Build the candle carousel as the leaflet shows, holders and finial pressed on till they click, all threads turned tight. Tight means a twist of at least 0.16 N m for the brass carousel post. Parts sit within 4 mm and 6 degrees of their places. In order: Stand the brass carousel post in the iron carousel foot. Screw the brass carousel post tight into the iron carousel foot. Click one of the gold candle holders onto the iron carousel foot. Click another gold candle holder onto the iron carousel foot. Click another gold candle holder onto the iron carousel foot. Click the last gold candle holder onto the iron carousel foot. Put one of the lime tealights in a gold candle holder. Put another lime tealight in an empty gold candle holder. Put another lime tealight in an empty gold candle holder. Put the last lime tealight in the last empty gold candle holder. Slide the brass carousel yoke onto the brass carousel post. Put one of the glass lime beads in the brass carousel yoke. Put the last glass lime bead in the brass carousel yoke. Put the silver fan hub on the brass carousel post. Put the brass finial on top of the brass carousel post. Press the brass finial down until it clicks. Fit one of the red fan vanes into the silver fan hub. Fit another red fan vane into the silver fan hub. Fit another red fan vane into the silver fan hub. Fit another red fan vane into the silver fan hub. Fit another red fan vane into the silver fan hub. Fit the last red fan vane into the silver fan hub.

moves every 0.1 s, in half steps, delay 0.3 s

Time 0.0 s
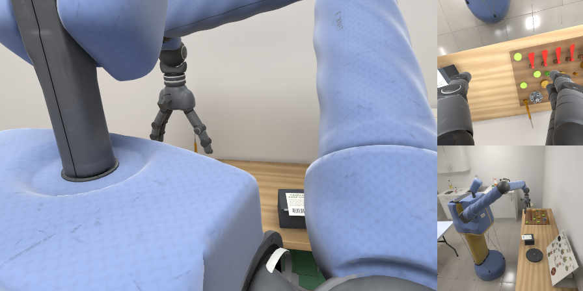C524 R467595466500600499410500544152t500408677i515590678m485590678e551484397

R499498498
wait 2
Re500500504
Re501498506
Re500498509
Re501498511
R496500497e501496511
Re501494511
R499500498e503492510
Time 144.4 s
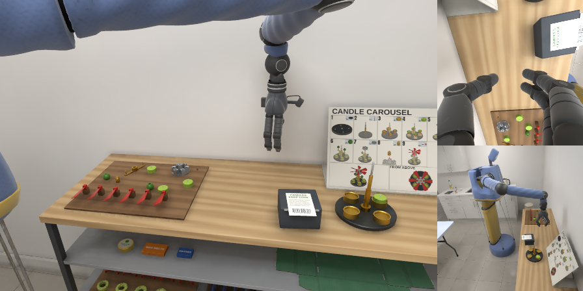C524 R536612498500600500465500406046t500465676i515534678m485533678e542490396

R381522516501510502500e479526544
R383524512499510503500e474522549
R379524512499510503500
R380520514500512500500
R383526512500510500500
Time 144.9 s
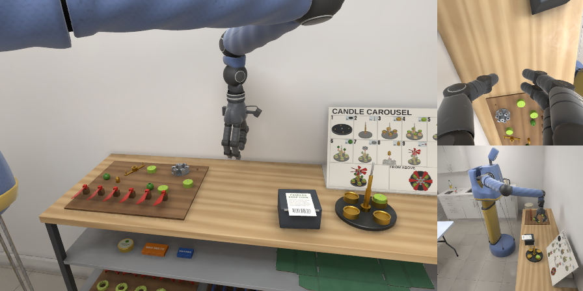C524 R504620501501600500456500410046t500465676i515534678m485533678e537496407

R382526515501510502500
R386532513501510502500e456532561
R418546509500506500500
R450558505500504500500
R475552500
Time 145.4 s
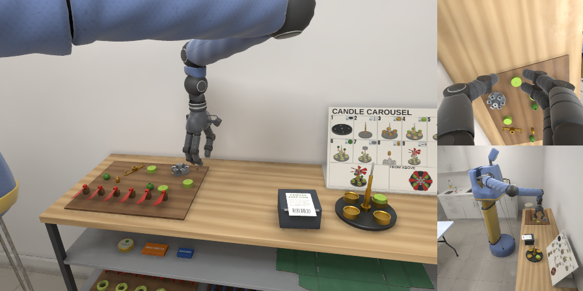C524 R471628505500600500447500415046t500465676i515534678m485533678e526503423

R493536499
R499518498
hold
hold
hold
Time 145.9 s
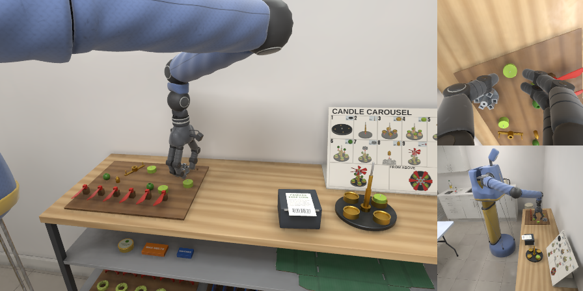C524 R462641506500600499444500417046t500465676i515534678m485533678e522511427

hold
hold
hold
R501498502
hold
hold
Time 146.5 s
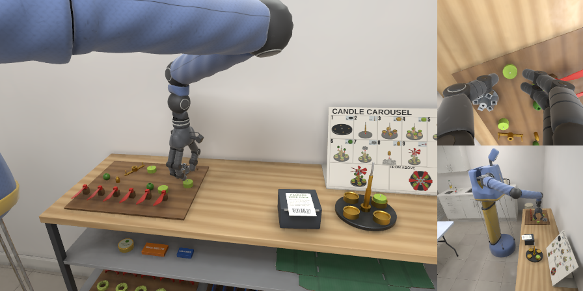C524 R462641506500600500445500417046t500465676i515534678m485533678e522511427

R499510498
R499524498
R497534499
R497538499
R496534497
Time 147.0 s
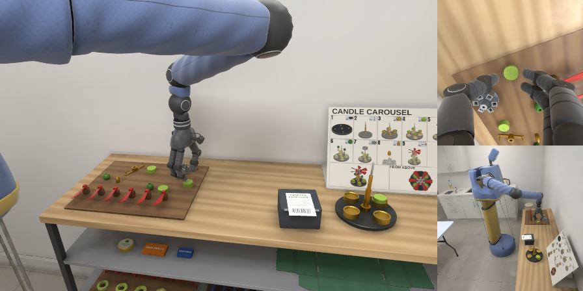C524 R463644506500600500445500417046t500465676i515534678m485533678e521513427

R497524499
R497512499
hold
hold
Rt500504500i500496500m500496500
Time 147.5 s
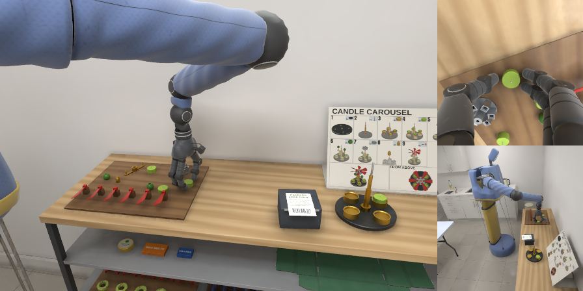C524 R463652506500600499445500417046t500465676i515533678m485533678e520518428

Rt500505500i500495500
Rm500495500
Rt500505500i500495500m500496500
Rt500505500i500495500m500496500
Rt500505500i500495500m500496500
Rt500505500i500495500m500496500
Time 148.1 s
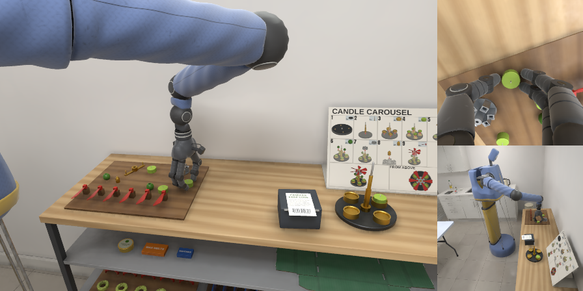C524 R463652506500600500445500417037t500470676i515530678m485529678e520518428

Rt500499500i500495500m500495500
Rt500502499i500499499m500499499
Rt500507498i500496499m500496499
Rt500513496i500494498m500494498
Ri500492498m500492498
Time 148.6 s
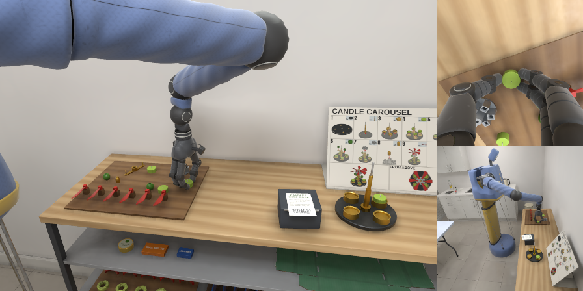C524 R463652506500600500445500417029t500473677i515525678m485525678e520518428

R497496499t500511496i500491497m500491497
R497482499
R499464498
R512440489e517466486
R531428478e531456469
R561438462e546456447
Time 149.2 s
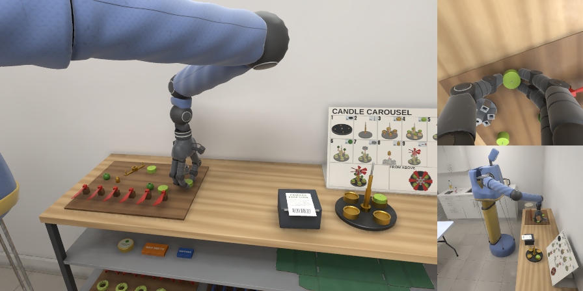C524 R463650507500600500445500417027t500476676i515525678m485525678e521516427

R585462444
R600472438498502501500
R601474439
R599474439500502500500e546478417
R600474438
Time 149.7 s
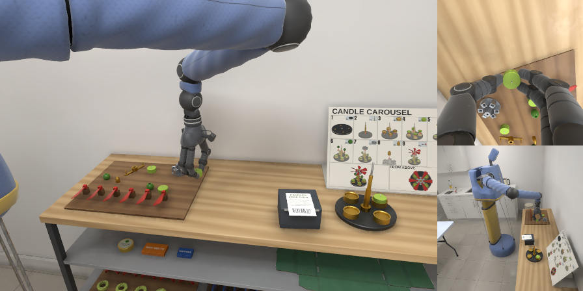C524 R479636497500600500444500417027t500476676i515525678m485525678e534506411

R599474439
R598474437
R600472438499502498500e530480417
R600474438e525480422
R600472438e523486421
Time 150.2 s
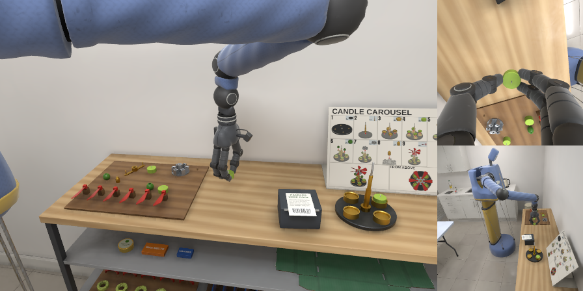C524 R507630480500600501443500418027t500476676i515525678m485525678e546500385

R598472437e519486423
R599472439500502500500
R597476439
R600474438
R597474439499502498500e505490440
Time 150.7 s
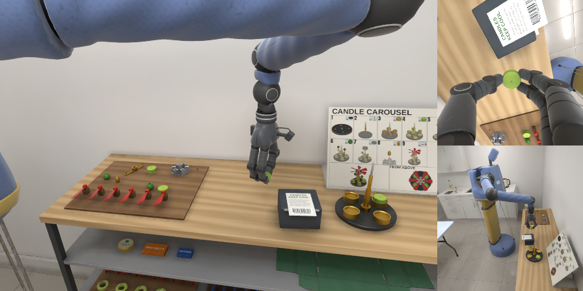C524 R535623463500600500443500418027t500476676i515525678m485525678e552495362

R598474437e504486445
R597472439
R601472444
R608474452499502498500
R609474469
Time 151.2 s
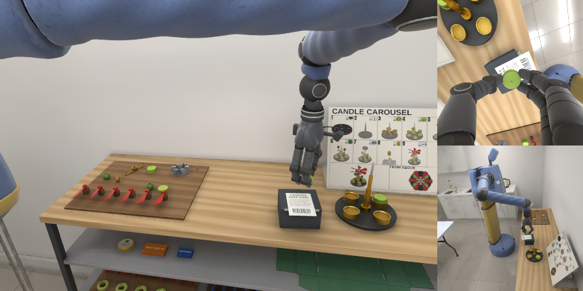C524 R564617447500600500441500419027t500476676i515525678m485525678e554492343

R611474486499502498500
R612480509e497492561
R608496522
R587530525
R564566520
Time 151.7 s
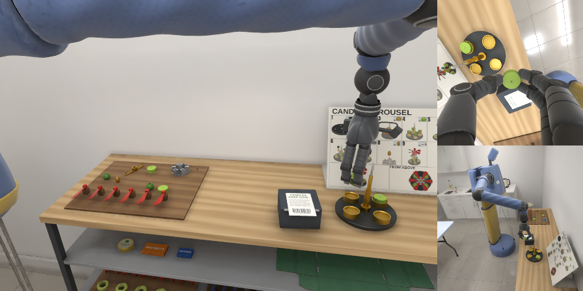C524 R595611438499600500440500420027t500476676i515525678m485525678e554490344

R539588513
R520594507501502497500
R504582503
R497562502
R496542500
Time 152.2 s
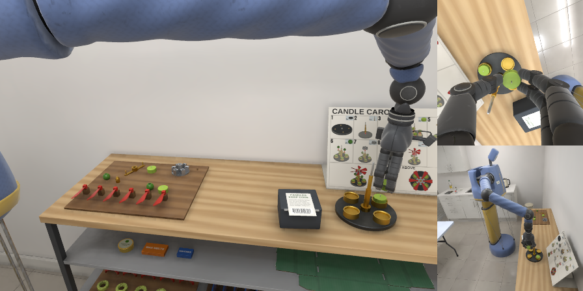C524 R614626443499600500440499420027t500476676i515525678m485525678e552500363

R496530500
R494512501
hold
R496496497
hold
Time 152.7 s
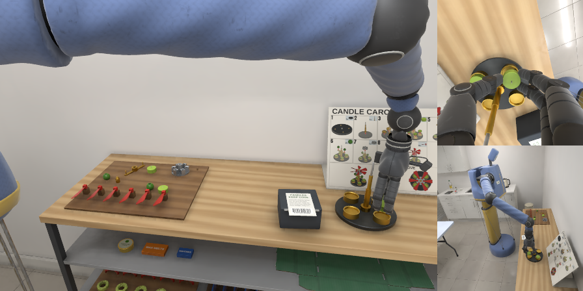C524 R615641443499600500440500420027t500476676i515525678m485525678e551506366

hold
hold
hold
R495496498
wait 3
R498508501
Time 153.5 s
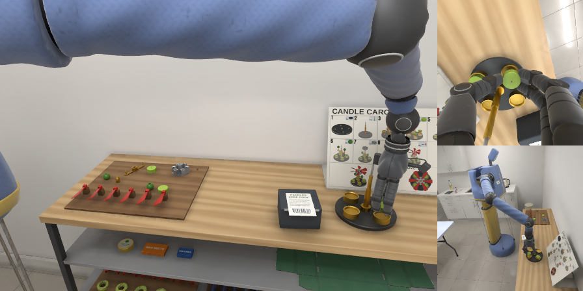C524 R615641443500600500440500420027t500476676i515525678m485525678e551506366

R499520503
R498522501
R498516501
R496508500
hold
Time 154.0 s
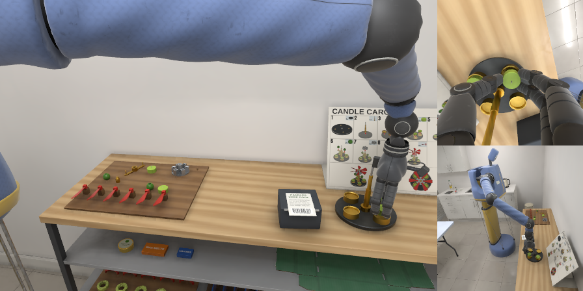C524 R615645444499600500439500420027t500476676i515525678m485525678e550509368

hold
Rt500506498i500496499m500496499
Rt500501500i500500501m500500501
Rt500499500i500502500m500502500
Rt500498500i500503500m500503500
Rt500497500i500505500m500505500
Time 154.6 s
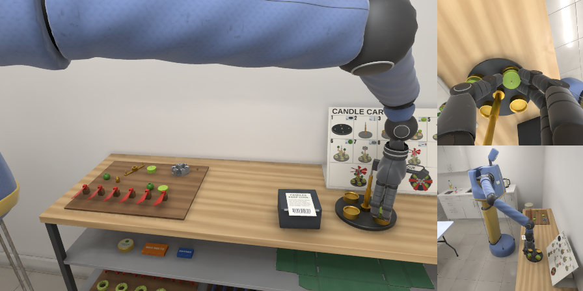C524 R615646444500600500440500420028t500474676i515525677m485525677e550510369

Rt500493500i500509501m500509501
Rt500492500i500510501m500510501
R496498497t500495500i500508501m500507501
Ri500502500m500502500
Ri500499500m500499500
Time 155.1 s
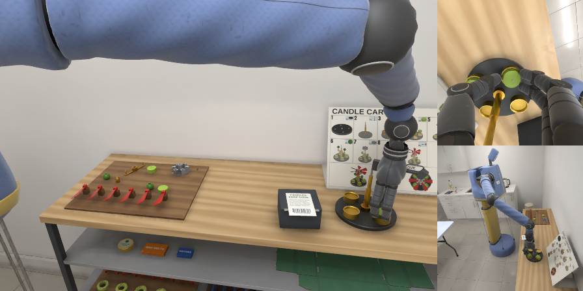C524 R615646444500600500440500420043t500467677i515532678m485532678e550510369

R496486497
R496472497
R495450498
R495422498e503462496
R490398494
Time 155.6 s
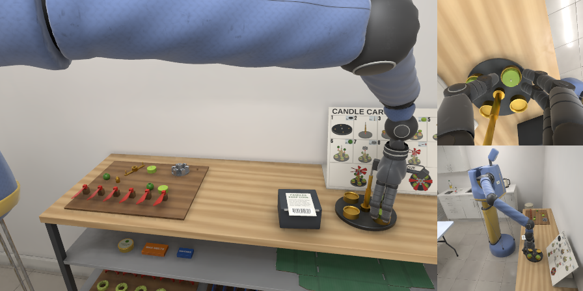C524 R615644444500600500440500420046t500465677i515534678m485534678e551508367

R480386493
R461388483
R438406475498502501500
R414438468498504501500
R395476467499504503500
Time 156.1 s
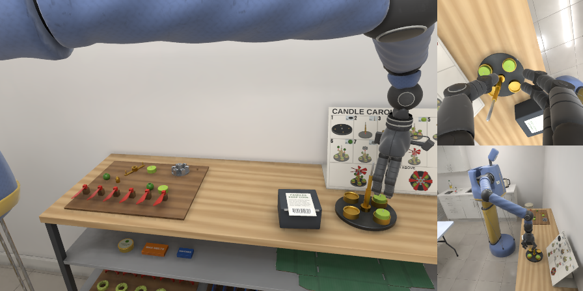C524 R611618442501600501440501420046t500465677i515533678m485533678e553494355

R384502477499506503500
R377512493
R375514514497504504500e501502502
R381512532497506504500e501498527
R383512544499506503500
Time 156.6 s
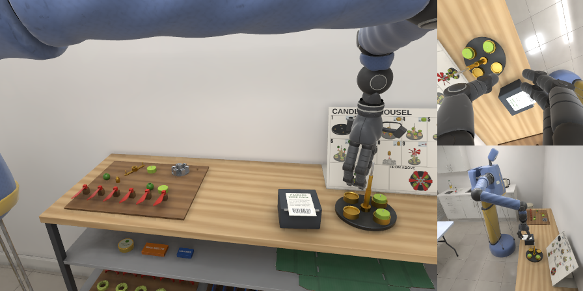C524 R583612436501600501436502423046t500465677i515533678m485533678e554492336

R384514546
R387512547499504503500
R387510549501504502500e499506556
R387510549501504502500e497504561
R386510550501504502500e496510566
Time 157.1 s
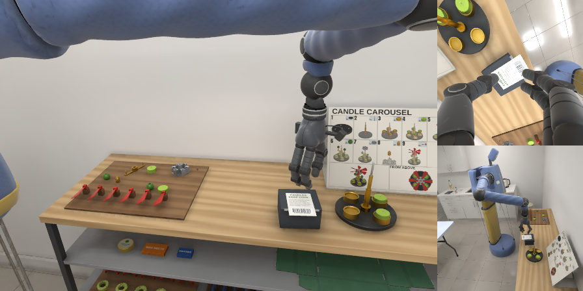C524 R552616447501600500433500426046t500465677i515533678m485533678e554493345

R387512549501504502500e493514570
R386510550501504502500
R387510549500506500500
R387510549
R387510549501504502500e478512588
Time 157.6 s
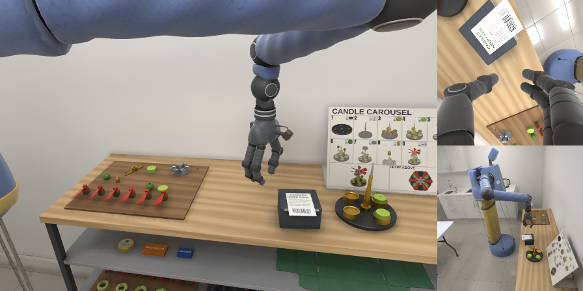C524 R522619460500600500430500429046t500465677i515533678m485533678e552495364

R389512548501504502500
R390510549501504502500
R387508549500504500500
R389510548500504500500e461516590
R386510550501504502500e454516594
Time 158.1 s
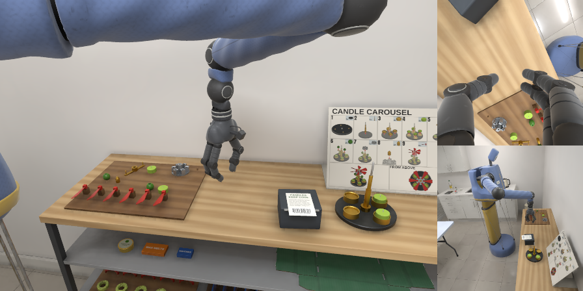C524 R492623474500600500427500432046t500465677i515533678m485533678e545499389

R387510549500506500500e450520592
R389510548500506500500e443498596
R387510549e434488600
R392512548501504502500e435506589
R407528538501504502500e446528567
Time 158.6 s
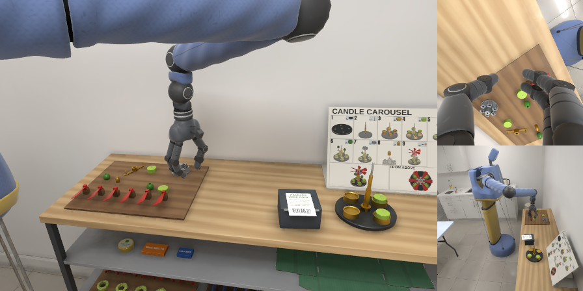C524 R461627488500600500423500436046t500465677i515533678m485533678e531501416

R435548527
R464556513
R487544505
R497526499
R498510497502502499500
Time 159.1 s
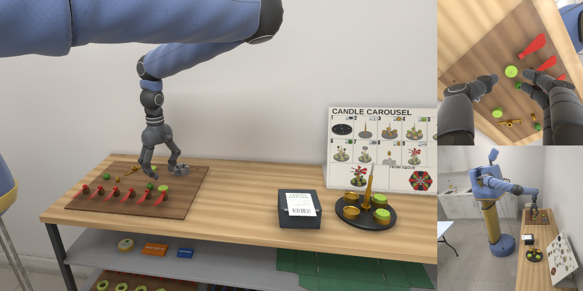C524 R441637497500600499422499438046t500465677i515533678m485533678e517507434

hold
hold
hold
hold
hold
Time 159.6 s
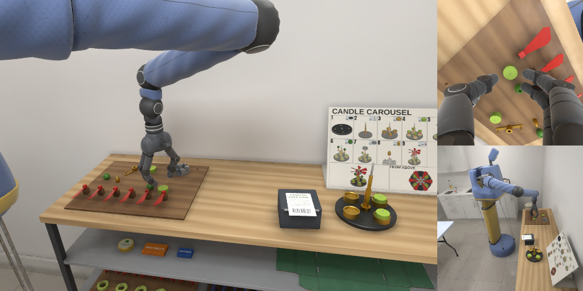C524 R440641497500600500421500438046t500465677i515533678m485533678e516510434

R500498500
hold
hold
hold
R497510499
R497524499
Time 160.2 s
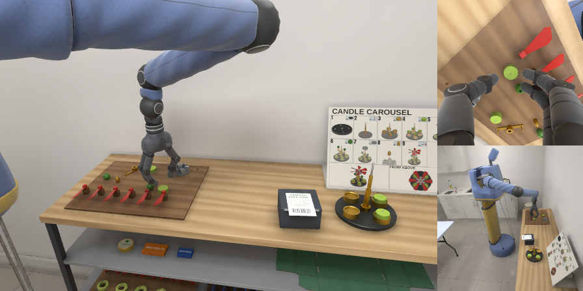C524 R441641497500600500421500438046t500465677i515533678m485533678e516510434

R496536500
R497538502
R497534499
R497524499
R497512499
